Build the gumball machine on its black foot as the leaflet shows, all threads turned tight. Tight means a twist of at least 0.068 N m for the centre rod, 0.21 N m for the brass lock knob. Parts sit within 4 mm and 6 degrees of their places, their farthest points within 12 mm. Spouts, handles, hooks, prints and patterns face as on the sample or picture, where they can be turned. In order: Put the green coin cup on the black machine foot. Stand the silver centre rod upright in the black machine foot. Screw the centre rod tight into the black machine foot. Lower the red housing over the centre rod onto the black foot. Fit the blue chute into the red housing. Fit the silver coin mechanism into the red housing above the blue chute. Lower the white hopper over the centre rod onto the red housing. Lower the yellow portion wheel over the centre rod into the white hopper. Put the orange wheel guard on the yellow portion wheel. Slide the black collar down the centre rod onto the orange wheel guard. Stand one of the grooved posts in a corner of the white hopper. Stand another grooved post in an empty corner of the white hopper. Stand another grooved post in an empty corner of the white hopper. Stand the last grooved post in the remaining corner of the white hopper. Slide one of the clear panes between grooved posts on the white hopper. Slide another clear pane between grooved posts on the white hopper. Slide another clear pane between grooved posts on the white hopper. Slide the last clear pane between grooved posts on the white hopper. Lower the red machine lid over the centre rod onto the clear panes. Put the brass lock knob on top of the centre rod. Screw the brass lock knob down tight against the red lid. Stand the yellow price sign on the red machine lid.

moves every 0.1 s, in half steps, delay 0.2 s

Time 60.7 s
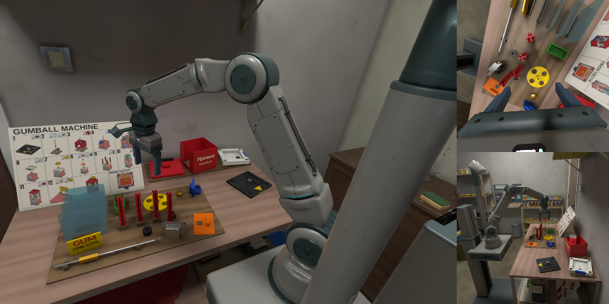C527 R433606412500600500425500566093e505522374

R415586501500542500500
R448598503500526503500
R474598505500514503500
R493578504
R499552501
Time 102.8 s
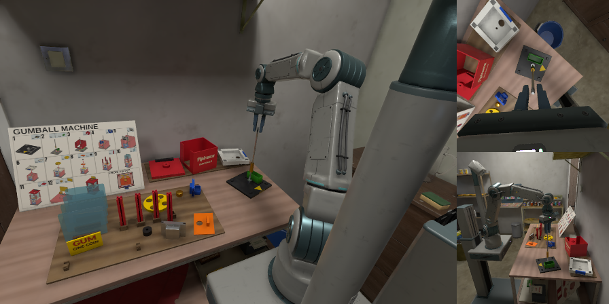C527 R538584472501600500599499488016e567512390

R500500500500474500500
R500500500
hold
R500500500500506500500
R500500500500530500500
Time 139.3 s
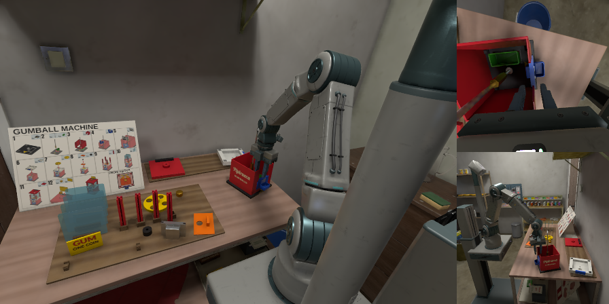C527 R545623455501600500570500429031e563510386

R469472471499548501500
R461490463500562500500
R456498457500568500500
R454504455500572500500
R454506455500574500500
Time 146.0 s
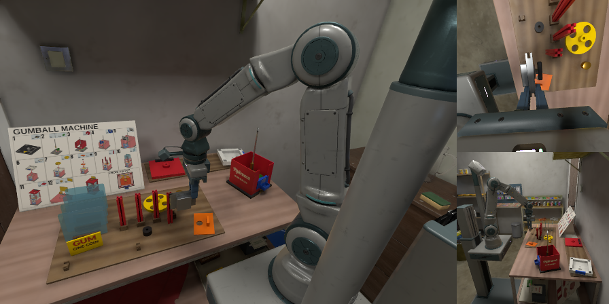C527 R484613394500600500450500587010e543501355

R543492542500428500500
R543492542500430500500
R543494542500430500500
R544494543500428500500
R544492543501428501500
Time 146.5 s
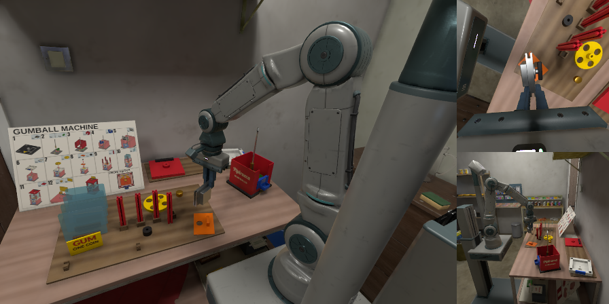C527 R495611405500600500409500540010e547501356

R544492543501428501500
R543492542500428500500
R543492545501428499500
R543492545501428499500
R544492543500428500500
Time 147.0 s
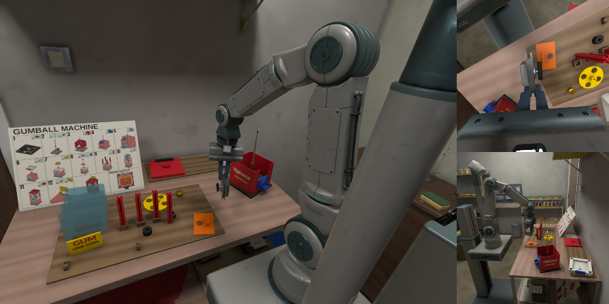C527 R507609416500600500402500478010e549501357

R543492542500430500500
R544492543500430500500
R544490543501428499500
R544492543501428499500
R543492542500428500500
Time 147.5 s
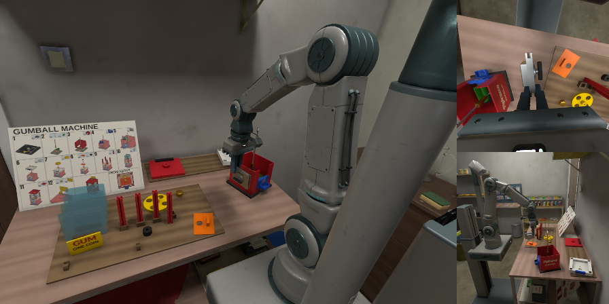C527 R518608427499600500434499425010e550501361

R543492542500428500500
R544490543501428499500
R544492543501428499500
R544492543501428499500
R544492543500428500500
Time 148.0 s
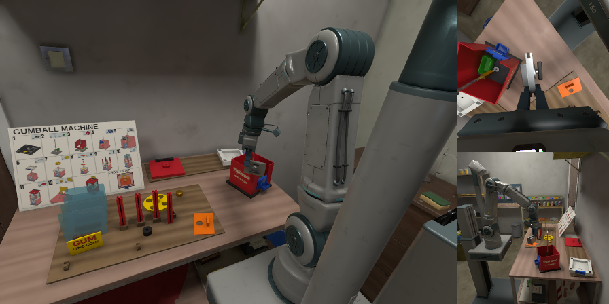C527 R529606439499600500492500400010e552503366

R543494542500430500500
R543498542501430499500
R539506537501436499500
R533512532501446499500
R521520522501464499500
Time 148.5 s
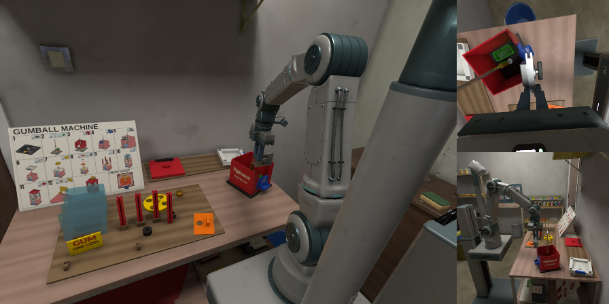C527 R540605449499600499552500415010e554505374

R513524513501480499500
R504518504500492500500
hold
hold
hold
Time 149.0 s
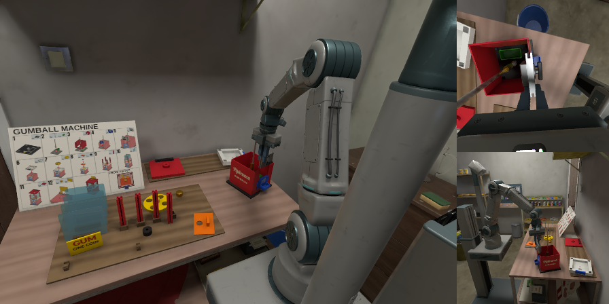C527 R544610454500600499570500429010e555506379

hold
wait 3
R500502503
R500504503
R500506503
R500506500
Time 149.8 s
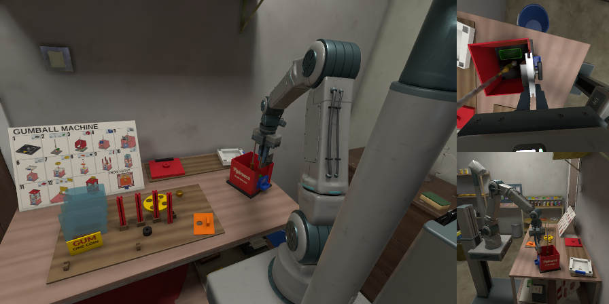C527 R544610454500600499570500429010e555507379

R501508499
R500508500
R500508500
R500506500
hold
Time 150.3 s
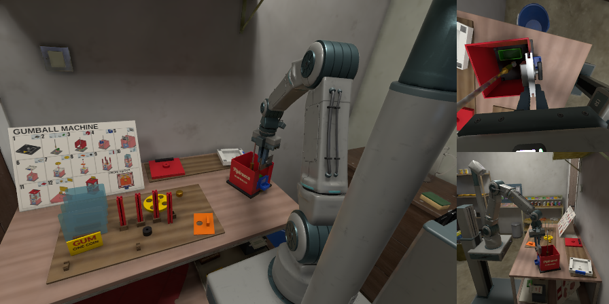C527 R544613454500600499570500429010e555507380

hold
hold
R500506500
R500518500
R500534500e507508519
R501542501
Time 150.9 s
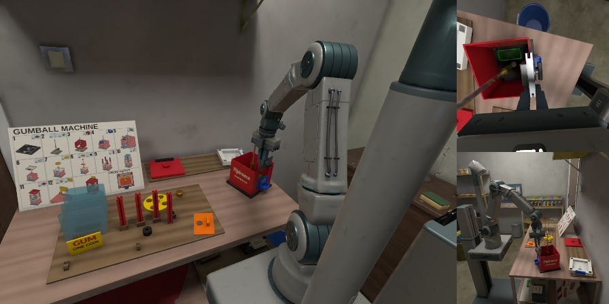C527 R544615454500600499570500429010e555508381

R501544501
R500540500
R500530500
R500518500
hold
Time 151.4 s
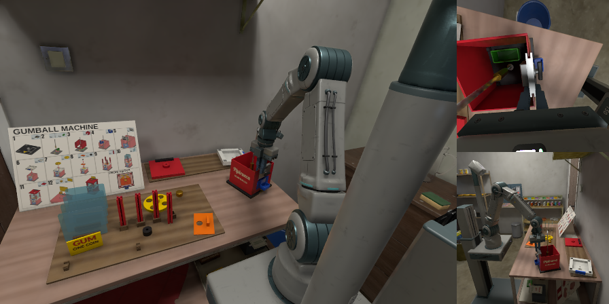C527 R544625454500600499570500429010e555510387

R501502499
hold
hold
R500498500500500500500
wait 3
R500500500500500500521
hold
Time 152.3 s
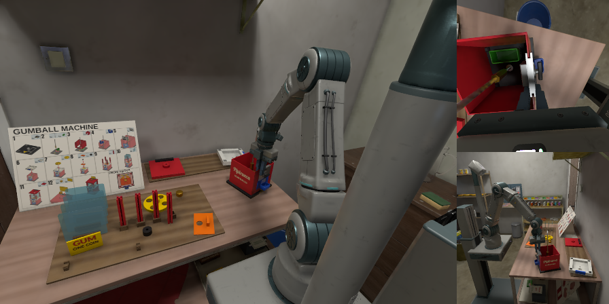C527 R544626454500600500570500429010e555511388

hold
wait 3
R500498500
R500488500e500488500
R500474500e500474500
R500458500e500460500
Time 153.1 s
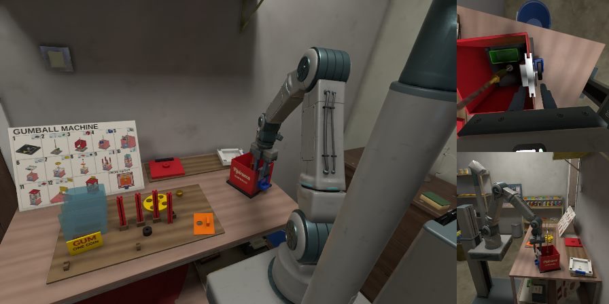C527 R544625454500600500570500429031e555510387

R500448500e501454496
R500444500e500452494
R500452500e500454497
R500458500e499456501
R500458500e500456500
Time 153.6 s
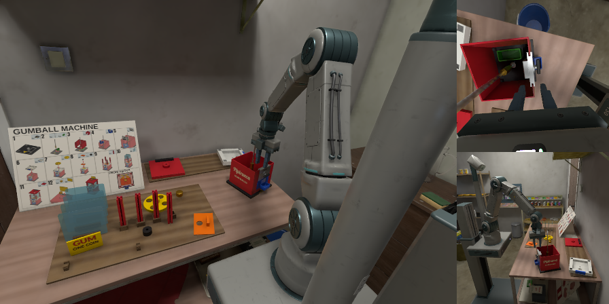C527 R544613454500600500570500429031e555499386

R500456500e500456500
R500456500e500456500
R500456500e500456500
R500458500e500456500
R500466500e500460506
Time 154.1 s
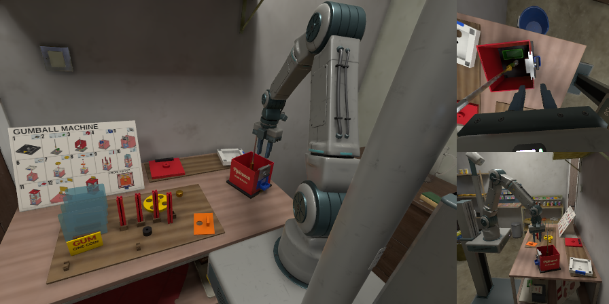C527 R544602454500600500570500429031e555487387

R500482500e500472508
hold
hold
hold
hold
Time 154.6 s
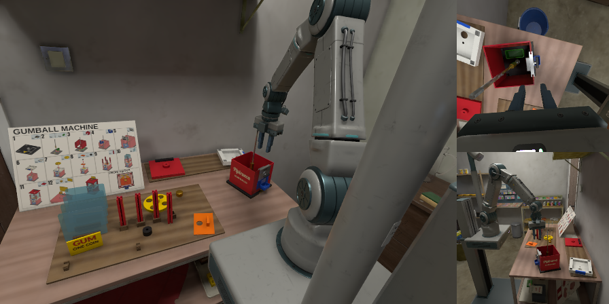C527 R544597454500600500570500429031e555482388

R500496500
R496484504501502499500
R486474511503504497500
R466482528504508493500
R444500543507512487500
R421526559509518480500
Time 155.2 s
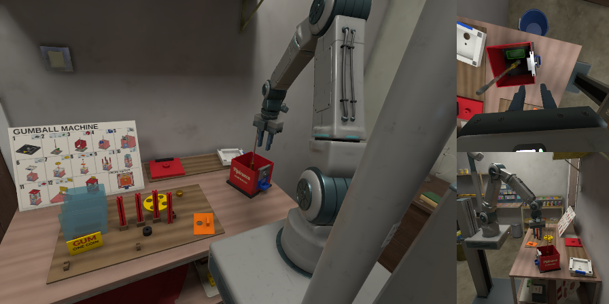C527 R543594455501600501569500428031e553481387

R408542569512522478500
R404554576513524476500
R408556580515526478500
R419558589516526476500
R437558599516526476511
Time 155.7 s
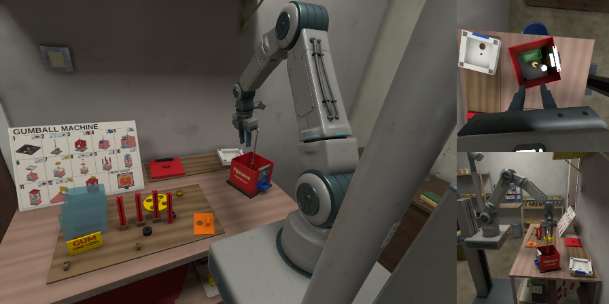C527 R522602472520598508555496416031e532496402

R471556606515524478500
R507550608513522479500
R542550607510518482500
R559558601510514485500
R557574582509510489500
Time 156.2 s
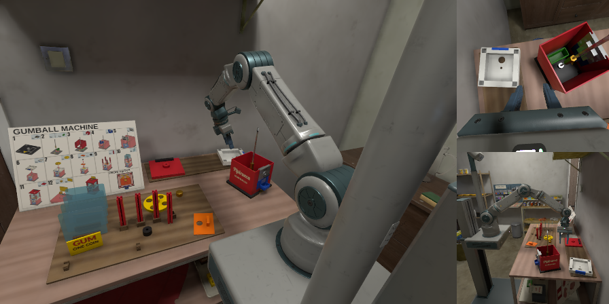C527 R513616498541590513535498406042e517526419

R541582554506508492500
R522572529
R513552513
R504526504
hold
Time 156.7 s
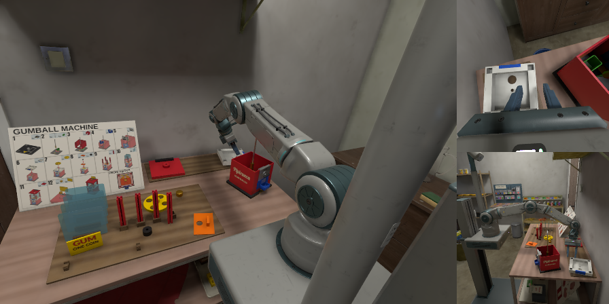C527 R523634513549586513528499404042e519550428

R500500500
hold
hold
hold
hold
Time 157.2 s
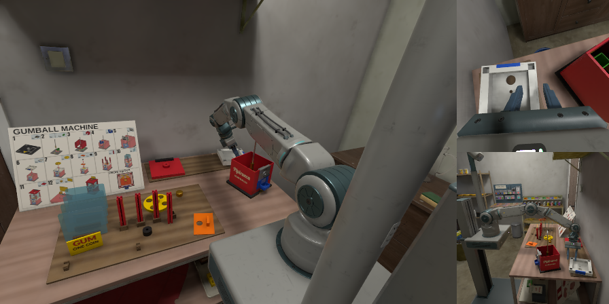C527 R523636513549586514528500404042e519550428

hold
R500510500
R500524500
R501538499
R500542500
R499538499
R500528500
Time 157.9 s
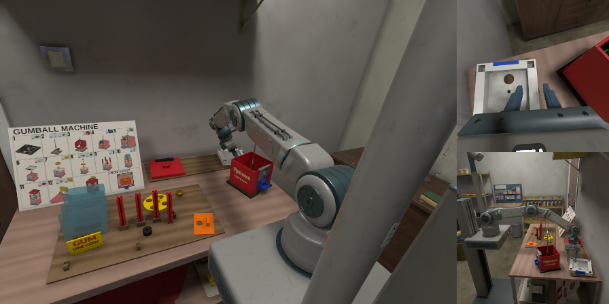C527 R523642513549586514528500404042e519555429

R500514500
hold
hold
R501500499500500500460
R501500499500500500460
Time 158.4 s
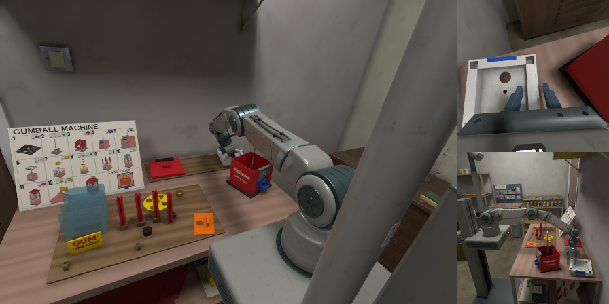C527 R523646513549586514528500404042e519558429

R500500500500500500473
hold
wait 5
R500480500
R500456500
R499418501
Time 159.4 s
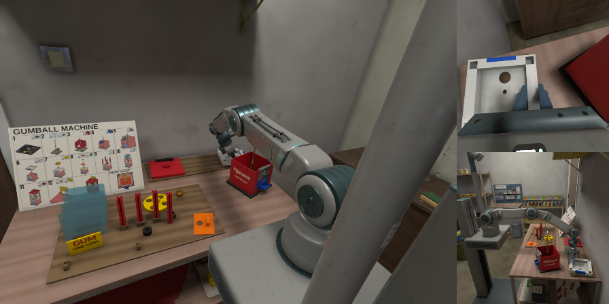C527 R523646513549586513528499404021e519557429

R499388499
R499366501
R500360500
R500358500
R500358500
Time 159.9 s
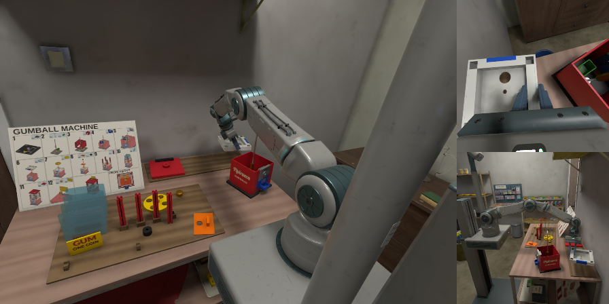C527 R523618513549586513528499404021e520539426

R500356500
R500360497503502500500
R500368486503510500500
R503380469501520499500
R507408441500534500500
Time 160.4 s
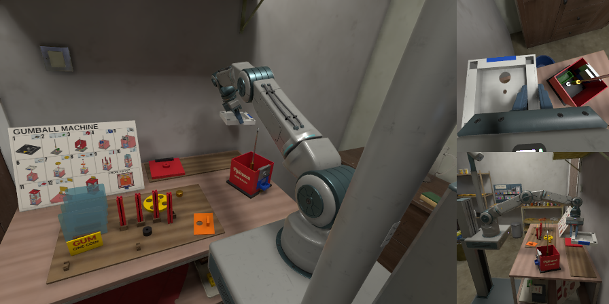C527 R523583512549586513526500403021e523525421

R510438412500550500500e494440459
R512466388500564500500
R509486377500570500500
R511498373500574500500
R512502374501574499500
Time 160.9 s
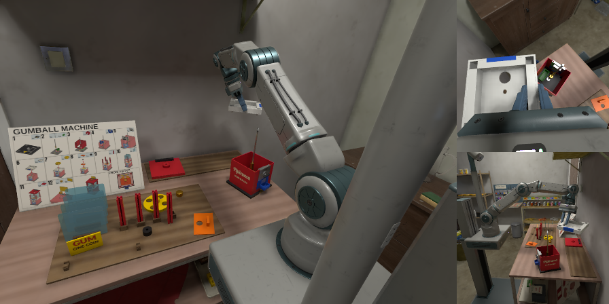C527 R525568489549586490481500402021e522510412

R509510383501570499500
R506520397500560500500
R504530429500542500500
R504532460500524500500
R499524484
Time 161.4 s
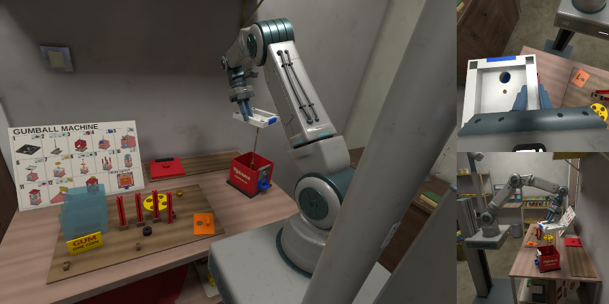C527 R527571462537587466432500426021e525497400

hold
R500500500501500499500
hold
hold
hold
hold
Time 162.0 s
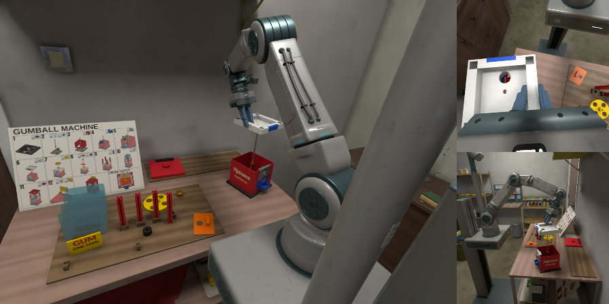C527 R527575461535587465429500429021e525497399

R500500500
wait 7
R503502500
R503506500
R501508501500500497500
R500508500
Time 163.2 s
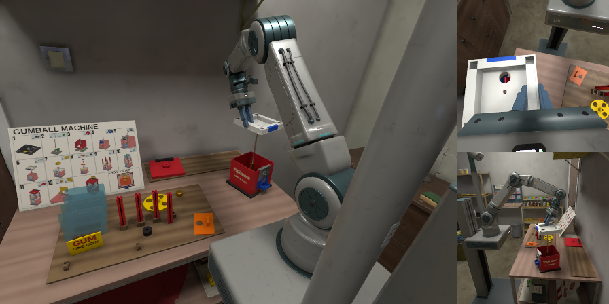C527 R527575461535587465429500429021e525497400

R500510500
R501510499
R500508500
R500508500
R500508500
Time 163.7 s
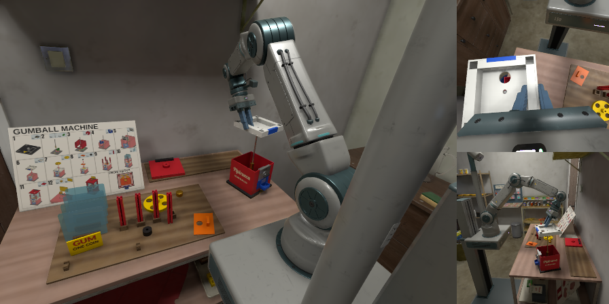C527 R527578460536586464429500429021e524498400

R500508500
R500508500
R500510500
R500510500
R501508501
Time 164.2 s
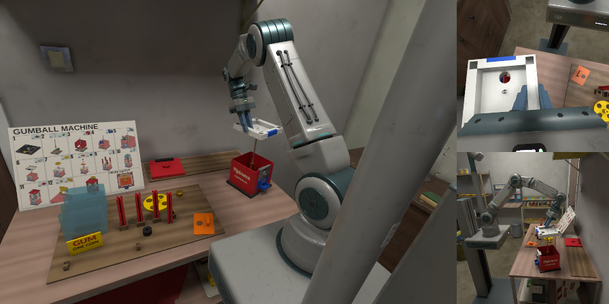C527 R527581461536586464429500429021e524499401

R501508501
R500506500
hold
R500500500
hold
